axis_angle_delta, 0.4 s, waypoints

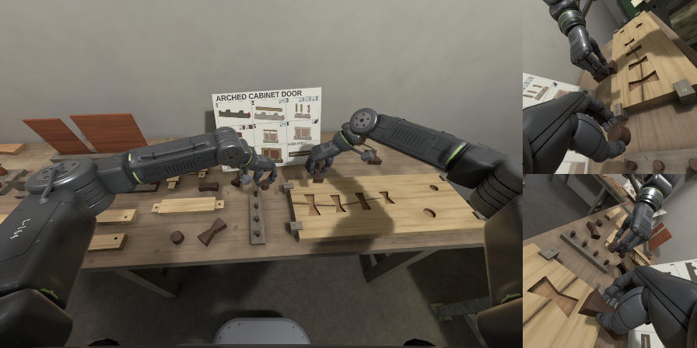R 552 -183 127, 0 0 -100, 1 100 0, 13, tips 13 25 105, 20 51 106, 6 51 105, -8 36 47, -18 34 44. L 511 -13 126, 0 0 -100, -50 86 0, 21, tips 14 -21 105, 20 -56 105, 6 -55 105, -8 -35 48, -18 -35 43. Base. Head 0 48. Camera 134 -3 584, 67 0 -74, 0 -100 0

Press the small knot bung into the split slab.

right position: 0.0 0.0 0.1; rotation: -0.75 -0.66 -0.05 0.1; gripper: 0.0; thumb: 0.1 1.0 -0.2; index: -0.1 -0.5 -0.2; middle: 0.0 -0.4 -0.2; ring: 0.0 0.0 0.0; little: 0.0 0.0 0.0
left position: 0.0 0.0 0.0; rotation: -0.96 -0.27 -0.05 0.1; gripper: 0.7; thumb: 0.0 -0.8 -0.2; index: -0.1 0.4 -0.1; middle: 0.0 0.4 -0.2; ring: 0.0 0.0 0.0; little: 0.1 0.0 0.0
base: 1.9 -6.0 2.9
head: -0.1 -0.1
